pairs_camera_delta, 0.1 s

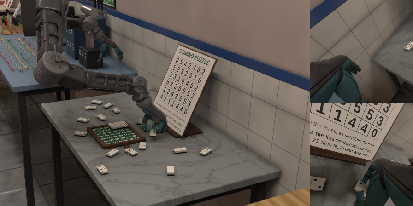R -6 126 1809, -17 93 32, 98 17 3, 11, tips 18 28 106, 17 65 108, 7 44 68, -10 40 60. L -248 -238 2427, -2 94 34, -99 4 -15, 96, tips 15 12 123, 21 -106 124, 4 -106 125, -13 -107 122. Camera 755, 2 -94 -34

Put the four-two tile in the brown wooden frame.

R: position x=-5 y=-18 z=-4 rotation rx=+0.3 ry=-11.0 rz=-3.4 grip=-11 thumb thumb_x=+0 thumb_y=+5 thumb_z=-2 index index_x=+1 index_y=-7 index_z=-3 middle middle_x=+0 middle_y=+0 middle_z=-3 ring ring_x=+0 ring_y=+1 ring_z=-3 | L: position x=+0 y=+0 z=+0 rotation rx=+0.0 ry=-0.1 rz=+0.0
